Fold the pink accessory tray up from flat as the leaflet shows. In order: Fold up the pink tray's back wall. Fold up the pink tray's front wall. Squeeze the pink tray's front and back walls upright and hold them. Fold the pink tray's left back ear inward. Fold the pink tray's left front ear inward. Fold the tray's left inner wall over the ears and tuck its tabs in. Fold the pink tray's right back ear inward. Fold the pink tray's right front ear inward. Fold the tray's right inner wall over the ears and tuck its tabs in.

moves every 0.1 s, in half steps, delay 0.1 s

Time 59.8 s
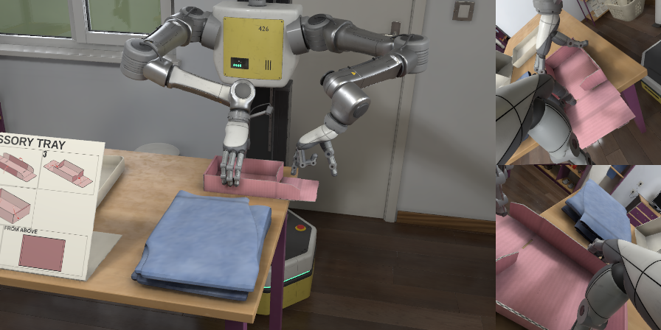C524 R496670613501600506481506402104t506466619i525634619m507634620r489633618e417598664 L548659593510599498598490481068t509506634i516392635m507453581r489457572e618589652

Rt499505503 L481528422e423534455
Rt499505502 L487550450e440538467
Rt499505503 L498542504
Rt499505503 L503520550
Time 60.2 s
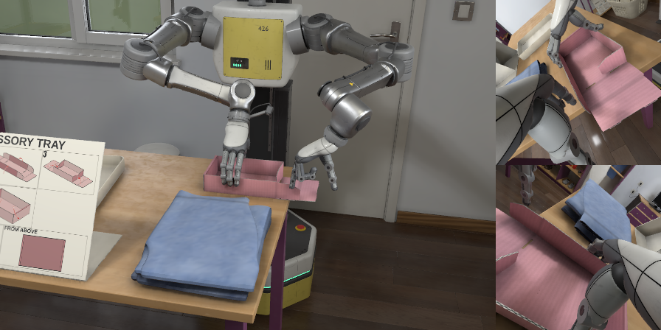C524 R496670612501600506481506402104t506466618i525634619m507634620r489632619e417599664 L545666579510599499598490481068t509506634i516392635m507453581r489457572e608595646

Rt499506504 L493504574
Rt499505503 L469500574
Rt499505502 L445500555
Rt499505502 L430498531e472500482
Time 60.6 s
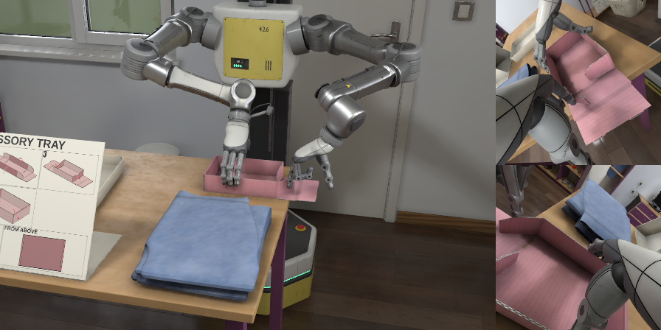C524 R496670613501600506481506402104t506466619i525634619m507634620r489633619e417599664 L542667593511599498598489481068t509506634i516392635m507453581r489457572e615594650

Rt499505502 L430498507
Rt499505503 L440498489i501499500
Rt499505503 L460500482
Rt499505503 L478498482
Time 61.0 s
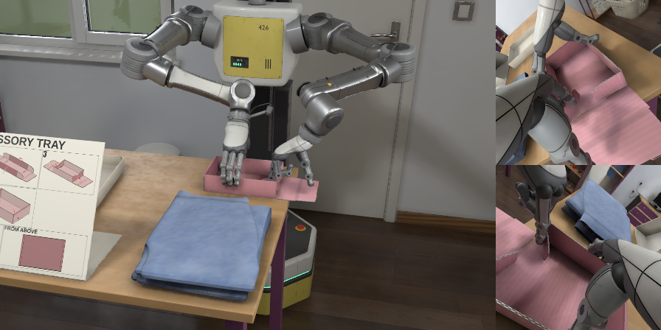C524 R496670613501600506481506402104t506466619i525634619m507634620r489632619e417598664 L529667593511599498598489481067t509506634i517392635m507453581r489457572e607595646

Rt499505503 L490498490i500499500
Rt499505503 L500498500
Rt499505503 L524498520
Rt499505503 L552496535i499500500
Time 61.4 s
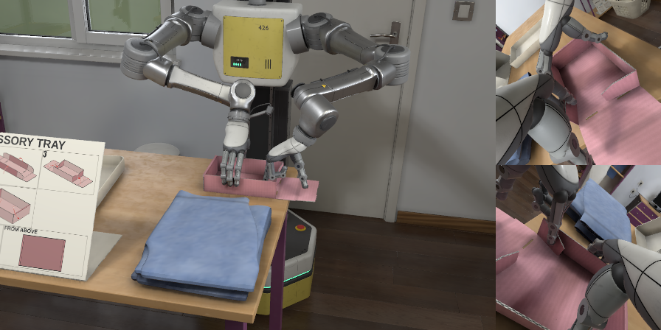C524 R496670613501600506481506402104t506467619i525634619m507634620r489632619e417598664 L528667592511599498598489481068t509506634i517391635m507453581r489457572e608595646

Rt499505503 L574490527500500502500
R498504502496500502500t499505503 L582486507e548486529
R498500506490500502500t499505503 L586488495502500502500e538488526
R498496510482500502500t499505503 L584490491502500504500e532492524
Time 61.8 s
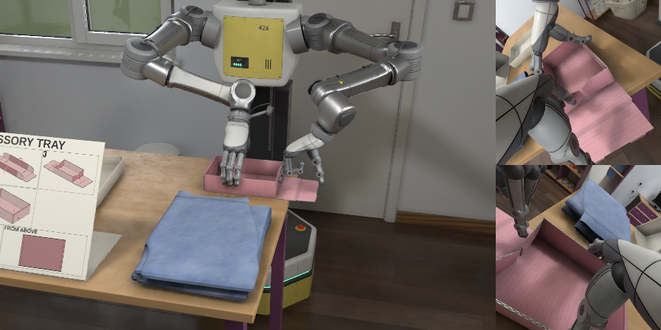C524 R496670613501600505481505402104t506466619i525634619m507634620r489633619e417599664 L544666596509600498598490481068t509506634i516391635m507453581r489457572e620592653

R500494512478500504500t499505503 L586494493502500504500e530498524
R500494512478500504500t499505503 L586500495502500504500
R500494512478500504500t499505502 L582514495502500504500
R500494510480500504500t499505502i500499500 L570526495502500506500
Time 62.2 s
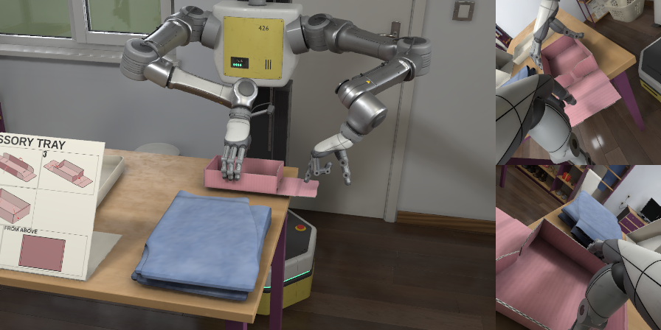C524 R496668614498600492481492402104t506467619i525634619m507634620r489633618e417599664 L562665594506600499598494481068t509506634i516391635m507453581r489457572e627592659

R498498508t499505502 L540536500
R498502504494500500500t499505503 L512536502500500502500
Rt499505503 L498524502
Rt499505503
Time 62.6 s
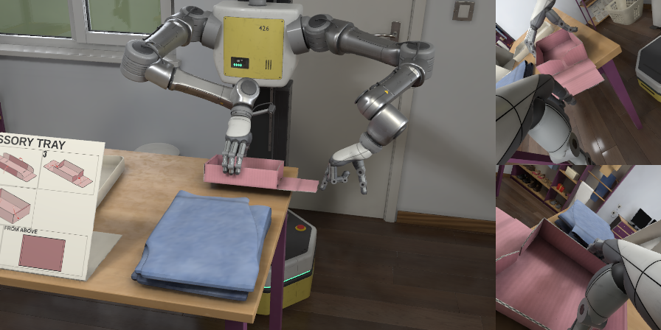C524 R496667615497599486481486403104t506467619i525634619m507634620r489633618e417600665 L569673593503600500598497481068t509506634i516391635m507453581r489457572e628596660

Rt499504503
Rt498504502 L498498504500500500500
Rt498504502 L496498502
Rt498504502 L486498504
Rt498504502 L476498504
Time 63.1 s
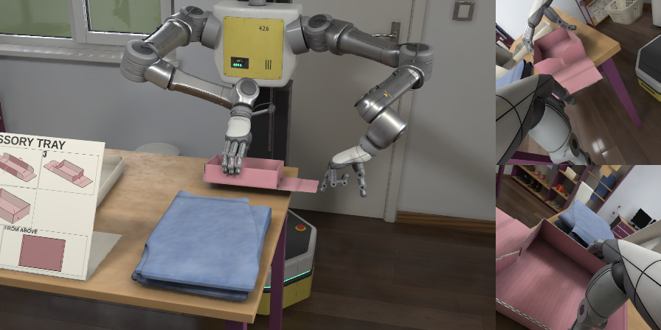C524 R496667615497599486481486403104t506467619i525634619m507634620r489633618e417600664 L569673593503600500598497481068t509506634i516391635m507453581r489457572e628597660

Rt498504502 L476498504500500504500e492502494
Rt498504502 L484496504502500510500e494504496
Rt498504502 L486490506502500516500
Rt498504502 L484486508504500520500
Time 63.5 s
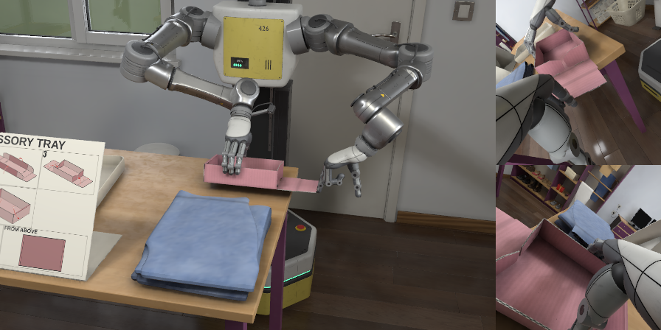C524 R496667615497599486481486403104t506467619i524634619m507634620r489633618e417600665 L565673594498600500598502481065t509506634i516397637m507453581r489457572e627597659

R498506498504500500500t498504502 L480482510504500524500i501492498
R498512494512500498500t498504502r501498501 L474482512504502526500i501489497
R498514492516500498500t498505502 L468484514504502526500i501489497
R498514492516502498500t498505503i501499501 L464486516506500524500
